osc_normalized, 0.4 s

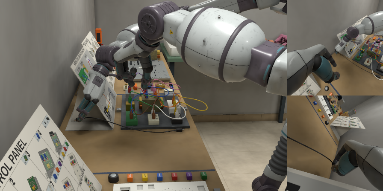R 838 -9 94, 52 -3 -85, 8 100 1, 0, tips 22 46 153, 24 73 156, 9 55 79. L 634 192 281, -17 -29 -94, -87 50 0, 11, tips 22 -36 153, 24 -80 155, 9 -54 93. Base. Camera 658 1147 582, -4 -94 -34, -100 5 0

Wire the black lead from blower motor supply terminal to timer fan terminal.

[-0.102, -0.057, 0.457, 0.063, 0.385, -0.235, 1.00, 0.000, 0.000, 0.000, 0.000, 0.000, 0.000, 0.000, 0.000, 0.000, -0.004, -0.176, -0.113, 0.000, 0.000, 0.000, 0.82, 0.000, 0.000, 0.000, 0.000, 0.000, 0.000, 0.000, 0.000, 0.000, 0.000, 0.000, 0.000]
